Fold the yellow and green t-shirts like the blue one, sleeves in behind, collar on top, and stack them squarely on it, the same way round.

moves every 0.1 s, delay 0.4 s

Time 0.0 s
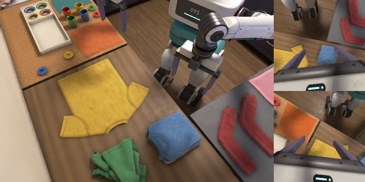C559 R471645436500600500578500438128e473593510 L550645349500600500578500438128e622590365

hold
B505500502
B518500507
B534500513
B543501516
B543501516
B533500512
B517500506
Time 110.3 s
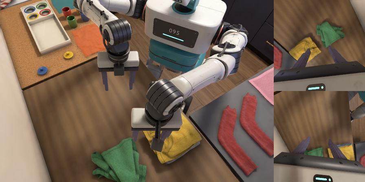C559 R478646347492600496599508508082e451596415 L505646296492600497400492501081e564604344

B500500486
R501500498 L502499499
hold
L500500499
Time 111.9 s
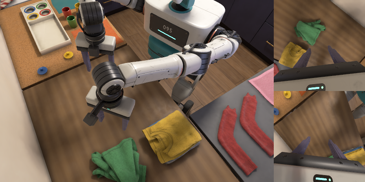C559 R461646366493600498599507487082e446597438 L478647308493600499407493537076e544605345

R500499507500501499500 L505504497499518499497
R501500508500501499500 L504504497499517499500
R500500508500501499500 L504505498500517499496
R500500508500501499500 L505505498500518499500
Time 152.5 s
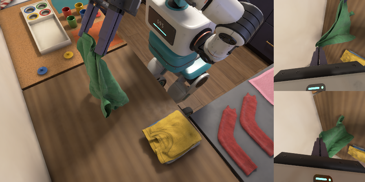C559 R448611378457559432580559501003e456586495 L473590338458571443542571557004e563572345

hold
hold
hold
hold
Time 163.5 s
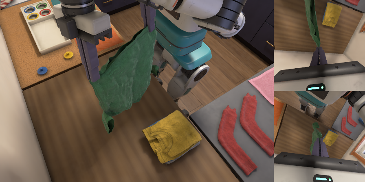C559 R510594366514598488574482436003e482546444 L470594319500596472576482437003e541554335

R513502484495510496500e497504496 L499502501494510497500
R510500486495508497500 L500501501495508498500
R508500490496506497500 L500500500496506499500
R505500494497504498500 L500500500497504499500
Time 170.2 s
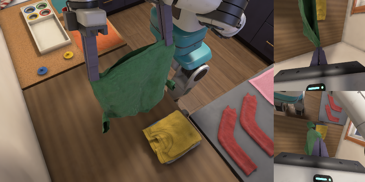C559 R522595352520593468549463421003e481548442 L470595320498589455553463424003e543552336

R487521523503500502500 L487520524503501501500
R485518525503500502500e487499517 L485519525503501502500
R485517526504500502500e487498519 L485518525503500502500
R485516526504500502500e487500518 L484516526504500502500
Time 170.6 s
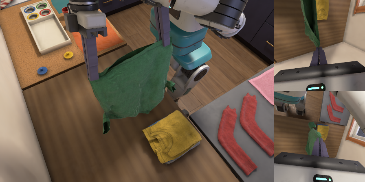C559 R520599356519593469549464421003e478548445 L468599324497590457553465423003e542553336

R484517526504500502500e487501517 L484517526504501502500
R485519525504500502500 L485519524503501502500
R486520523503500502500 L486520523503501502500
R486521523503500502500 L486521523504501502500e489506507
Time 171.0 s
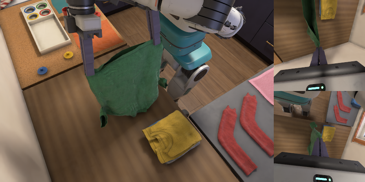C559 R514608367516595473550469419003e471548452 L462608334495591460553469421003e536556338

R487522522504500502500 L487522522504500501500
R487523521504500502500 L487523521503500501500
R487524520503500502500 L487524520503501502500
R488524520503500501500e492503512 L488525520504501502500
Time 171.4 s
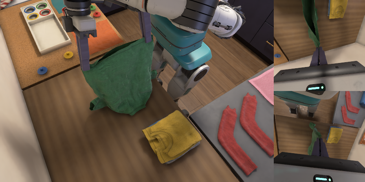C559 R508616377513597477551474418003e465549460 L455616345492593465553474419003e530559341

R488525520503500501500 L489524520
R488525520503500502500 L488525520503501501500
R488525519503500502500 L488526519504501502500
R489526518504500502500 L489526518504500503500
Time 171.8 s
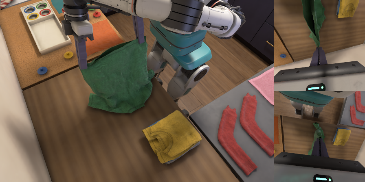C559 R502626387511598482551479417003e460551465 L449626355490595469553479418003e524563344

R489527518504500502500 L489526518503500503500
R490527518503500503500 L489527518503501502500
R489527518503500503500e497503503 L489527517503501502500
R489527517503500502500e497504501 L490527516503501502500
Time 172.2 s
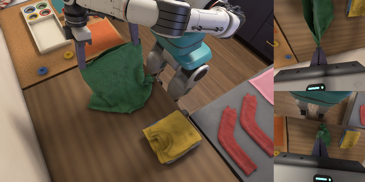C559 R496637396509599486552484416003e456554470 L444638364488596474553484417003e519569347

R490527517503500502500 L490527516503501502500
R490527517503500502500 L489527518504501502500
R489526517503500502500 L489527518504500502500
R489526517504500502500 L489527518503500502500
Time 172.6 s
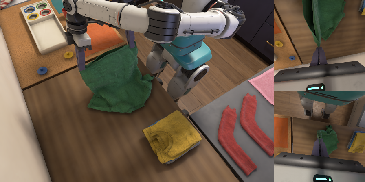C559 R492650404505599491552490415003e454556471 L439649371484596479553490416003e515575349

R489526518504500502500 L489527518503501502500
R489526518503500502500e497506498 L489526518504501502500
R489527518503500502500 L489526517504500502500
R490526517503500502500 L490527517503500502500
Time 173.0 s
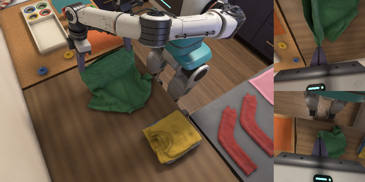C559 R487662411503600496553495415003e451560471 L435662379482597484553496415003e510582352

R490527517503500502500 L490527517503501501500
R490526517502500502500e492516500 L490526517503501501500
R491524515502500502500e489522504 L491523514503500501500
R493520512e488525507 L492520512502500501500
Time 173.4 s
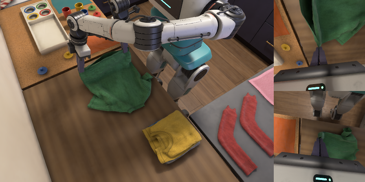C559 R482673419500600501553501415003e449564471 L430673387480597489552501415003e507591357

R495514508501500501500e491520506 L494515508502501500500
R496509505e494513504 L497510505
R498505502e497507502 L499504503
hold
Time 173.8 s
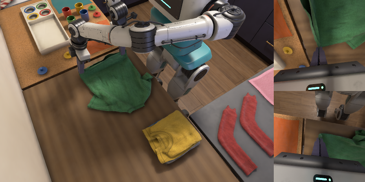C559 R478685426497600505553505415003e445571471 L426685394479597493552505415003e504600363

L500500500
hold
hold
hold
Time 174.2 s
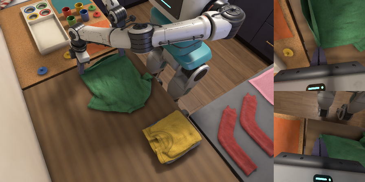C559 R476690429497600505553506415003e442577473 L424690397479598495551507414003e503604367

R500503500498500499500e497507507 L500503500502500501500
R500506501496500498515e494513515 L499506501503500502515
R499506501e494513514 L499506501504500502500
R499503501e496510508 L500504501504500502500
R500502501e497508505 L500502501503500502500
R500501501501500500500e498507502 L499501501502500502500
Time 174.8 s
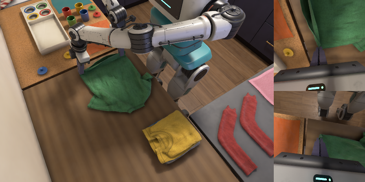C559 R476690429497600504553505415003e442579474 L424690397478597496551508414003e503604366

R499501502e499505501 L498501503502501501500
R498501503 L498501503503501501500
R497501505 L498501505503500502500
R496500507501500501503 L496500506503500502500
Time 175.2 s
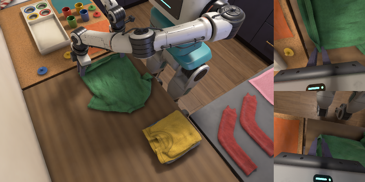C559 R476692429498600502553503415018e440584479 L424692397475597501551514415018e504605363

R494500511e499505512 L493500511505501503500
R491500514501500501500e497510522 L491500515507501504500
R491499515502500501500e498507519 L491499515507501505500
R492497513502500501504e500500514 L492497513507501504506
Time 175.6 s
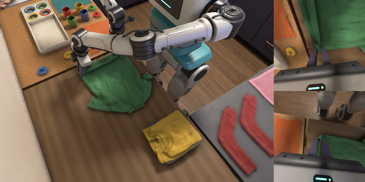C559 R475692431498600503553503415018e439585481 L423692398473596505550518415018e504606361

R495491507e502494509 L496491507505500503500
R498485502 L499485502502500502509
R501482499 L500481499
R502483498500501500504 L501482498500500499508
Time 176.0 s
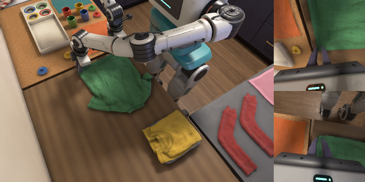C559 R472692436497600505552506415021e439587488 L419692404467594514547529417018e505608361

R503485495 L503484495498500498500
R505486491 L506487491497500498500
R507488488499500499500 L507488488496499498500
R508490487 L508490486495499497500
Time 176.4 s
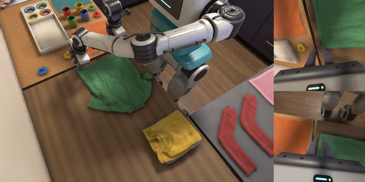C559 R471686438496600505553507415025e440584491 L418687406465592518546534418027e505606358

R507493488 L508493488495500497500
R506495490499500499500 L506495490496500497500e499490502
R505496492 L504497492497499498500
R503498495 L503498495498499498500
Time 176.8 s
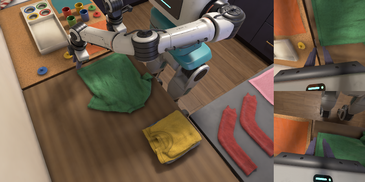C559 R473680434497600505552506415029e440581489 L420680402467593514547529417029e506601356

L502499497499500499500
R501500499
hold
R500500500
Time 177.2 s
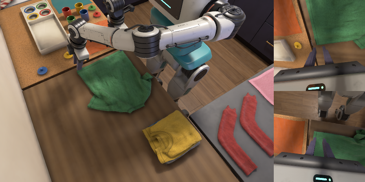C559 R476678430498600504552504415029e441579485 L423678398471595508549522416029e506596356

R499500500500499500500 L501500499
R496500499500496500500 L504499494500499499500
R492500499499493500503 L507498487500497498503
R486500498499489499500e501499508 L511498478500494496500
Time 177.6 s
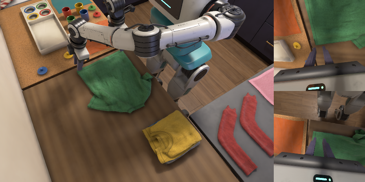C559 R476677429498600504552504415029e441579485 L424677397471596507549521415029e506596356

R481500496499485499500 L515497472500493495500
R480500495499484499500 L516497469501493496500
R480500495499484499500 L516497470501493496500
R480500494500483500500 L515498472500493495500
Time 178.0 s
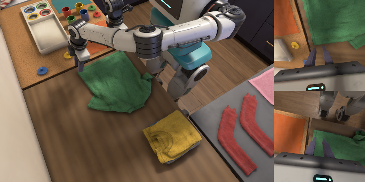C559 R474677429498600503559503419029e440580486 L426677393473596506552520417029e507595354

R480500494500483500500 L513499475500492495500
R480500494499483500500 L513499476500492496500
R480500493499483499503 L512499477500493496500
R480500491499483500500 L510499480500493496500
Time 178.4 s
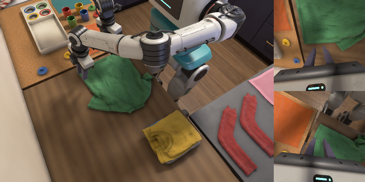C559 R465677427499600501577501436032e440581490 L433675380479598504562517424032e512593345

R480500490499483500500 L508499481500493496503
R481500490500483500500 L507500483500493496500
R481500489500484500500e500499491 L506500485500493497500
R481501488500484501500e500499489 L506501488499493497500
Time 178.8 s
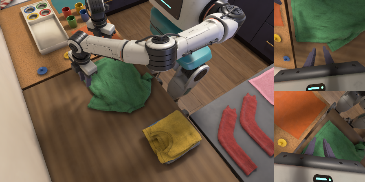C559 R456677424500600500591500458032e440583492 L438675369485599503572513431032e516592339

R480502488500483501500 L505501488499493496500
R480503488500483500500 L504502489500493496500
R479504487500483500500 L503504490499493497500
R479505486499483501500 L503504491499494498500
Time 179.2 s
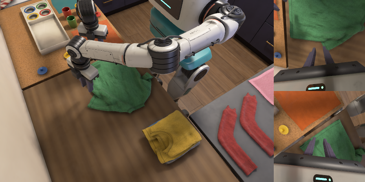C559 R447677419501600500598499482035e439584489 L441675362489599501579509440035e518592337

R479506486499483501500 L503504492500494498500
R480506487500483501500 L502505492500493497500
R480507487500483500500 L502506493500493497500
R481509488500483500500 L502507494500494498500
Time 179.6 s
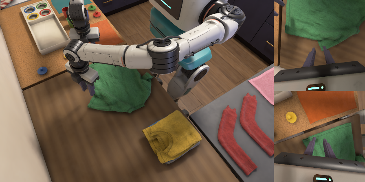C559 R438679413501600500600499508035e439587485 L443676358494600499586504448035e517592337

R483511489500484501500e501507487 L502508494500494499500
R485512489499486501500 L501510495501494499500
R488513491499488500500 L501510496501495499500
R491511494500491500500 L501509498500497500500
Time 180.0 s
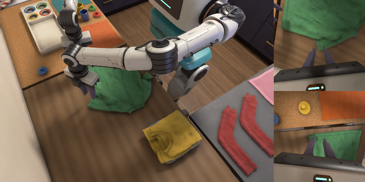C559 R429682407501600500594499534035e438591479 L444678354498600499590501457035e516594338

R494507496500494501500 L500506499500498500500
hold
R499501499
L500500500
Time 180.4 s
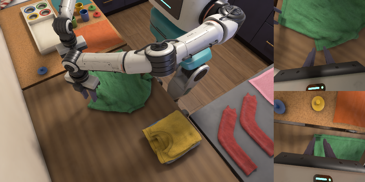C559 R423687403501600500585499552035e439596473 L445683353500600500594500465035e516597338

R500500500
L500501499
R500504501 L501507499
R501508502 L502514499
R501510502 L502519499
R500510501 L501519499
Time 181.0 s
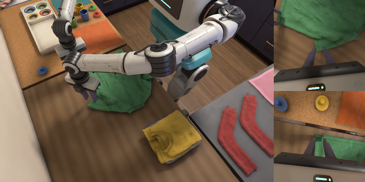C559 R422689402500600500583500555035e439597471 L445684352500600500594500466035e516598338

R500510501 L500517500
R500509500 L499515500
R500507500500500500497 L500510501
R500505500500499500509 L500506501
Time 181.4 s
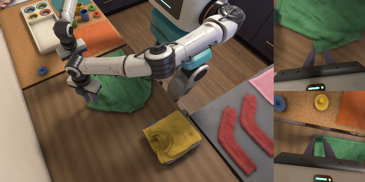C559 R422691403500600500584500555035e439599472 L445689352500600500594500466035e516600338

R500503500
R500502500500500500500
L500502500
R501502500500500500494 L500502500500500500495
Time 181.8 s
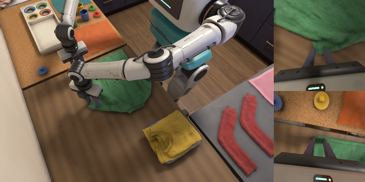C559 R422695403500600500584500555035e439601471 L445695352500600500594500466035e515604339

hold
hold
hold
hold
